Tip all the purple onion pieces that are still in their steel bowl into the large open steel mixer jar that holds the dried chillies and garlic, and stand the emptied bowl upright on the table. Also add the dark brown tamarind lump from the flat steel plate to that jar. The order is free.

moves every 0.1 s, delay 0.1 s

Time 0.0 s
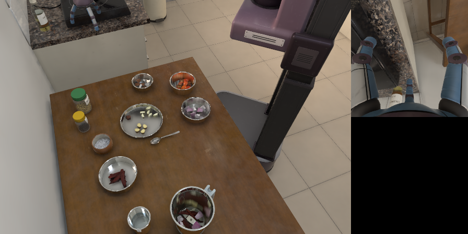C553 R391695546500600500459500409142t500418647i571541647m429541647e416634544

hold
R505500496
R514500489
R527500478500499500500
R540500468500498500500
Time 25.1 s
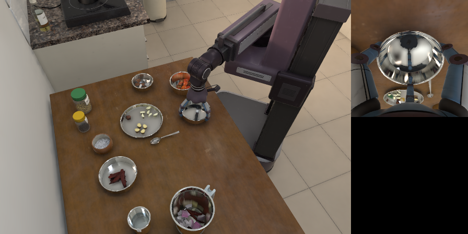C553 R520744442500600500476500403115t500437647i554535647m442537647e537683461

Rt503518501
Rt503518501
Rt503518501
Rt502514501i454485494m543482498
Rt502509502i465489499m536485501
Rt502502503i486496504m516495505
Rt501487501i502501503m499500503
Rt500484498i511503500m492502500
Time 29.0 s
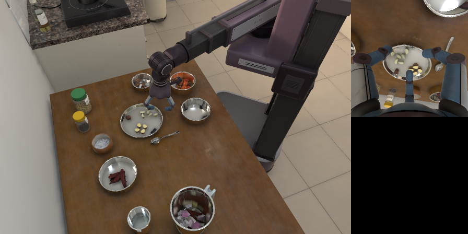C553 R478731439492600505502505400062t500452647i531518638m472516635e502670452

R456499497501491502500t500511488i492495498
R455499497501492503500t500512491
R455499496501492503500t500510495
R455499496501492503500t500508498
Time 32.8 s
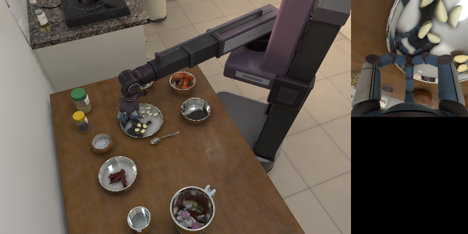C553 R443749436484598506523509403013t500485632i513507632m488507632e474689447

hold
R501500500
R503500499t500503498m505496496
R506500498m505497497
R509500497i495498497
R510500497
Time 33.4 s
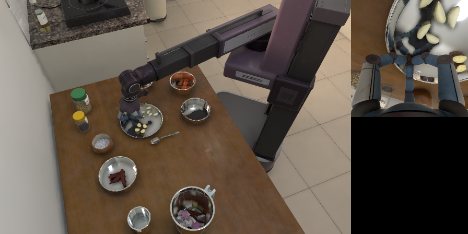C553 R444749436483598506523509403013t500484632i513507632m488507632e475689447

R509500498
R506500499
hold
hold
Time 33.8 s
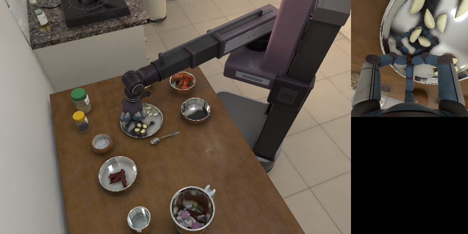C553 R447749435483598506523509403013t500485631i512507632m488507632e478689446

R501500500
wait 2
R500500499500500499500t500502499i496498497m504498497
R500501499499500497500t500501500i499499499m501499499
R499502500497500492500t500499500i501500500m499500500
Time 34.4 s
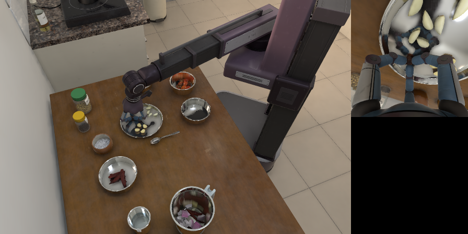C553 R448749435484598506523509403013t500485631i512507632m488507632e478689446

R498503500496500489500t500498500i501501500m499501500
R498502500496500488500t500498500i502501500m498501500
R499501500497500490500t500498500i503502500m498501500
R499500500498501493500t500495500i505503500m494503500
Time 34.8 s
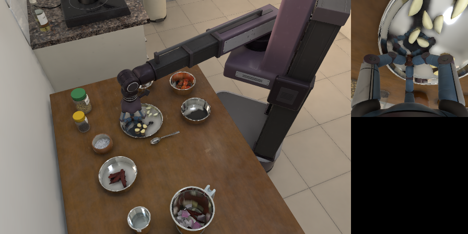C553 R448750435494600502524504403016t500482631i513508632m487508632e472689447

Rt500496501i505503501
hold
R500500500
hold
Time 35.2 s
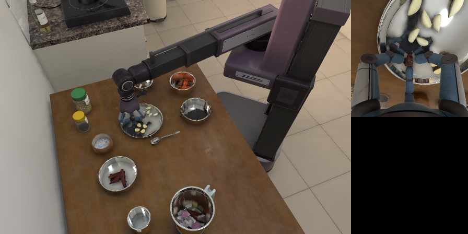C553 R448750435500600500523500403027t500478632i518511632m482510632e469689448

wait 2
R500501500
R500503500
R500504500
R500504500
R500500500m500500501
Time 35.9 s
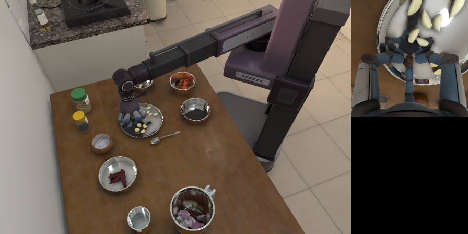C553 R448751435500600500523500403028t500478632i519511632m481511632e469689448

hold
Rt500499502i501500502
Ri501500502m499501502
hold
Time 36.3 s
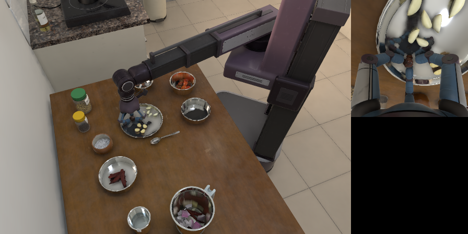C553 R448751435500600500523500403027t500478632i518511632m481510632e469689448

Rt500501501i499499501m501500501
Rt500504501i496498501m504498501
hold
Rt500504500i496498500m504498500
Rt500504500i496497500m504498500
Rm504498500
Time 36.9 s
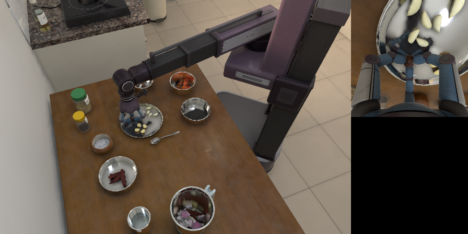C553 R448751435500600500523500403018t500483632i515509632m485508632e469689448

Rt500499500i500499500m501500500
Rt500501499i497498498m503498498
Rt500502498i496497497m504497497
Ri496498497
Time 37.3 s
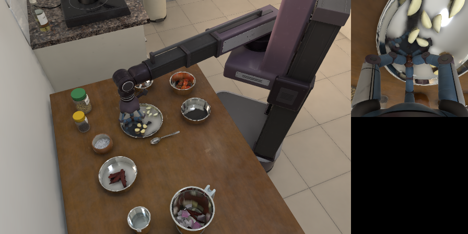C553 R448751435500600500523500403016t500484632i513508632m487508632e469689448

Rt500503499i496498498m504497498
hold
hold
R500498500
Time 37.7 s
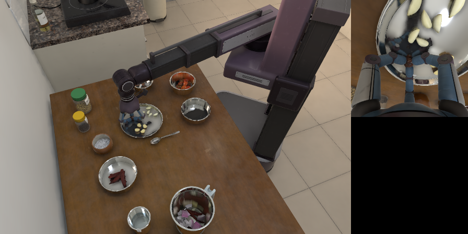C553 R448751435500600500523500403014t500484632i512507631m487507632e469690448

R500495500e500495500
R500489500e500489500
R500482500e500482500
R500475500e500477500
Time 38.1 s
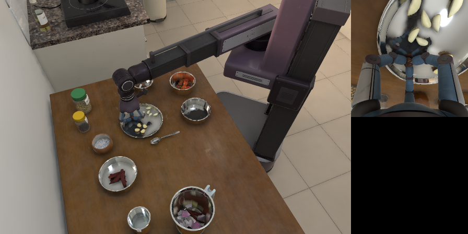C553 R448750435500600500523500403014t500484632i512507631m487507632e469688448

R500469500e500473500
R500465500e500472500
R500465500e500472500
R500465500e500472500
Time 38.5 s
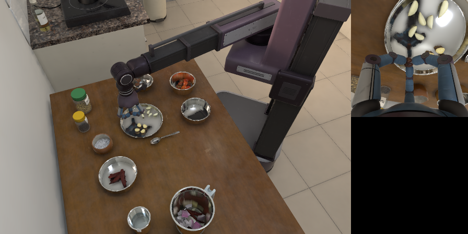C553 R448741435500600500523500403014t500484632i512507631m487507632e469679448

R500465501e500472500
R500466501e500472500
R500465500e500472500
R500465500e500472500
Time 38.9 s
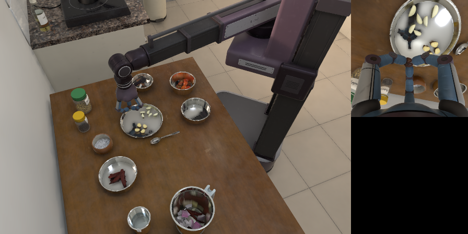C553 R448731435500600500523500403014t500484632i512507631m487507632e469669448

R500465500e500472500
R500466500e500472500
R500464500t500503498m504496497e500472500
R500465500e500472500
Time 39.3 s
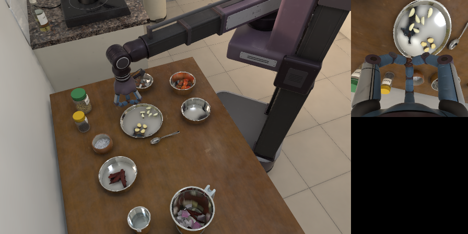C553 R448721435500600500523500403014t500484632i512507631m487507632e469659448

R500465500e500472500
R500465500e500472500
R500468500e500472500
R500472500e500473500
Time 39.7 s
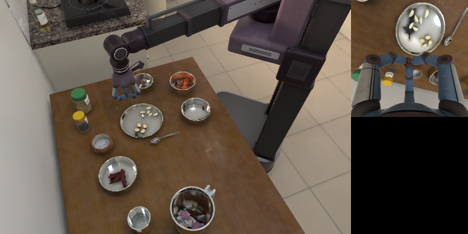C553 R448711435500600500523500403014t500484632i512507631m487507632e469649448

R500480500e500480500
hold
R500497500
Ri497497499
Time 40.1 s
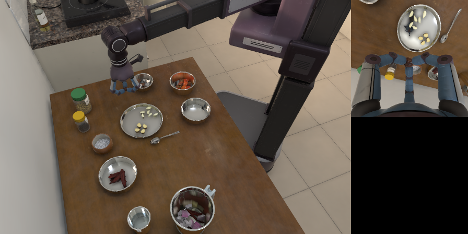C553 R448703435500600500523500403014t500484632i512507631m487507632e469642448

hold
hold
R505500491
R511500479
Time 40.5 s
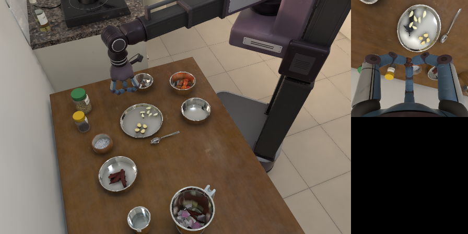C553 R448703435500600500523500403014t500484632i513507632m487507632e469642448

R521500462
R528500450
R532500442
R533500439
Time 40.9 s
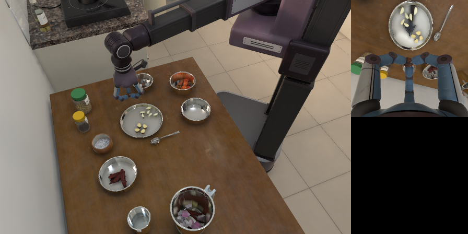C553 R453703424500600501523501403014t500484632i512507632m487507632e474642439

R534500438
R534500438
R534500439
R534500439
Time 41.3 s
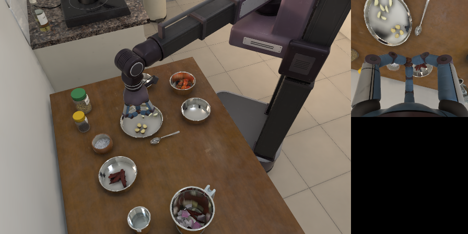C553 R466703400500600501523501403014t500484632i512507632m487507632e485642415

R534500439
R534500438
R534500438
R533500438
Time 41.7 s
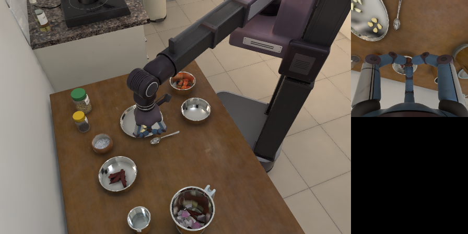C553 R476703382500600501523501403014t500484632i513507632m487507632e492642401

R534500439
R534500439
R534500439
R533500439
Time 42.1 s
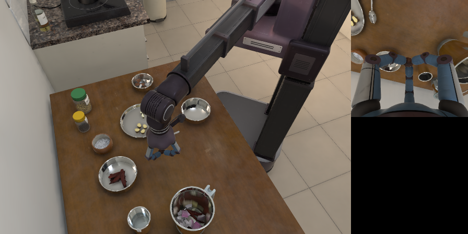C553 R488703361500600501523501403014t500484632i513507632m487507632e502642381

R533500439
R534500438
R534500438
R533500440
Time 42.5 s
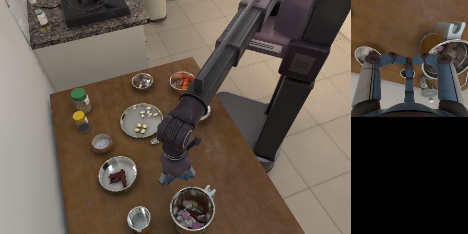C553 R499703339500600501523501403014t500484632i513507632m487507632e511642361

R527500451
R520500464
R512500479
hold
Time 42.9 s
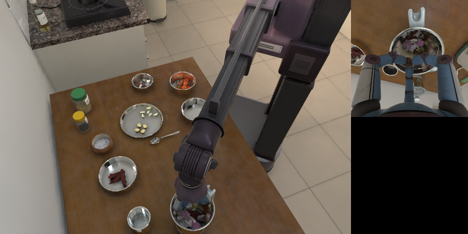C553 R509703321500600501523501403014t500484632i513507632m487507632e519642344

hold
hold
R500500500499500500500
hold
hold
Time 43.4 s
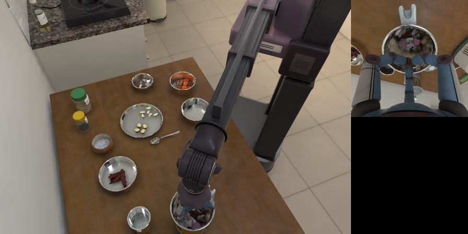C553 R510703319500600500523500403014t500484632i513507632m487507632e520642342

hold
R500502500
R500509500e500509499
R500518500e500518499
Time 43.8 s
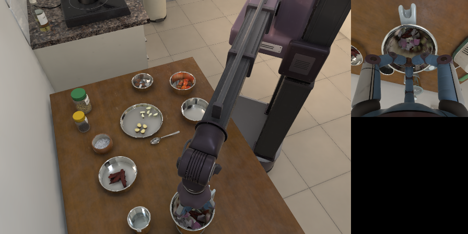C553 R510704319500600500523500403014t500484632i513507632m487507632e520642342

R500525500e500524500
R500526500e500526500
R500520501e500521500
R500511501
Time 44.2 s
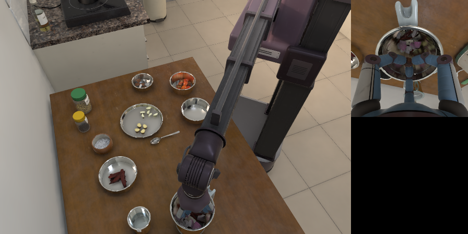C553 R510711319500600500523500403014t500484632i513507632m487507632e520649342

hold
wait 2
Rt500502499i498498498m503497498
Rt500501500i499500500m501499500
Rt500499500i501500500m499500500
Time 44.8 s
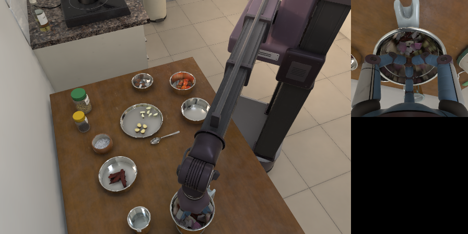C553 R510713319500600500523500403014t500484632i513507632m487507632e520652342

Rt500498500i501501500m499501500
Ri502501500m498501500
Rt500497500i503501500m497502500
Rt500496500i506503500m495503500
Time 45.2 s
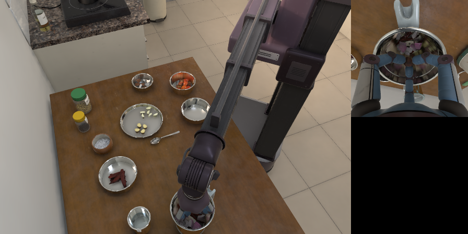C553 R510713319500600500523500403018t500482632i514508632m486508632e520652342

Ri505503500
Rm497502500
hold
hold
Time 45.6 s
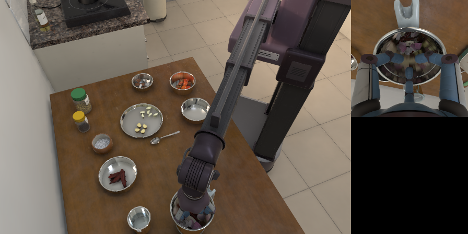C553 R510713319500600500523500403028t500478632i519511632m481510632e520652342

hold
R500499500
R500493500e500494499
R500485500e500485499
R500475500e500478499
R500468500e500473499
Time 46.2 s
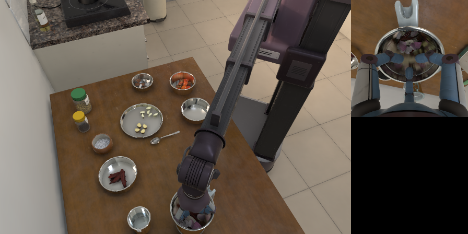C553 R510711319500600500523500403029t500478632i520511633m480511633e520650342

R500465500e500472499
R500465500e500472499
R500469500e500472500
R500477500e500477500
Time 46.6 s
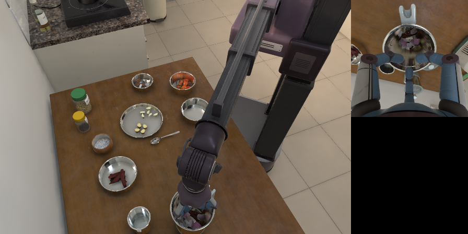C553 R510701319500600500523500403029t500478632i520511633m480511633e520640342

hold
hold
hold
hold
R500499501
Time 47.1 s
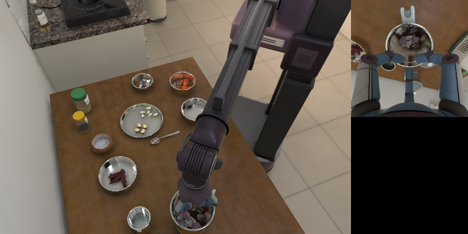C553 R510696319500600500523500403029t500478632i520511633m480511633e520635342

hold
R501499501t500498500i502501500m498502500
R503500506t500492500i507504500m493504500
R505500512t500488504i511507505m489507505
R509500522t500487509i514509511m486508511
R512500530t500484513i512507511m488507511
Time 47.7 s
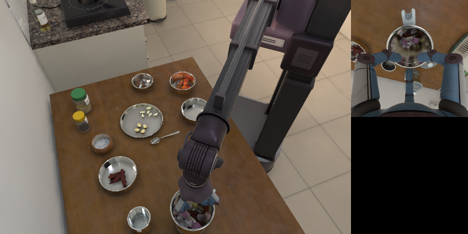C553 R511696320500600500523500403043t500470633i525514634m475514634e521634344

R515500535t500483509i515509508m485509508
R515500537t500482505i516509504m484509504
R515500537t500482501i517510502m483510502
R515500536t500481500i516509501m484509501
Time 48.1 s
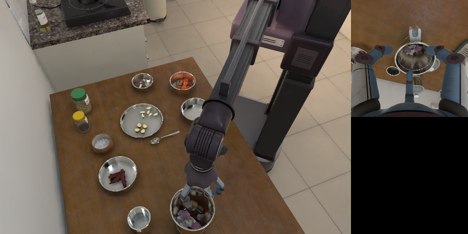C553 R515696331500600500523500403085t500449647i544525646m456525646e525634355

R515500536t500482500i516509500m484509500
R515500535t500484501i516509500m484509500
R512500529t500489500i512507499m488507499
R509500521t500492499
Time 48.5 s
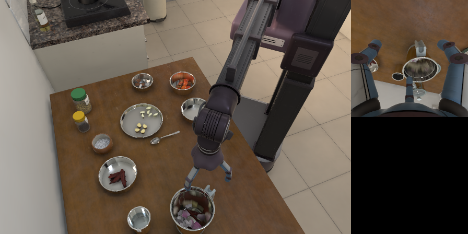C553 R521696344500600499523500403134t500425647i565538647m435537647e531634367

R505500511
hold
hold
hold
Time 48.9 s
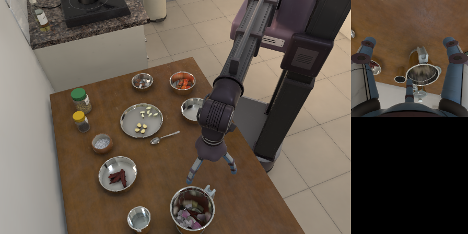C553 R523696349500600500523500403142t500418646i571541646m429541646e533634372

hold
Rt500501500
R500500501
hold
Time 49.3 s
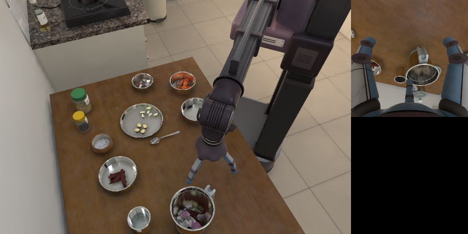C553 R523696349500600500523500403142t500418646i571541646m429541646e533634372

hold
hold
hold
hold
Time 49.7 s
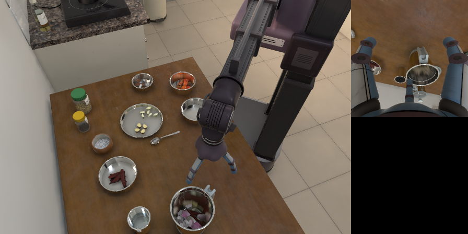C553 R523696349500600500523500403142t500418646i571541646m429541646e533634372

done
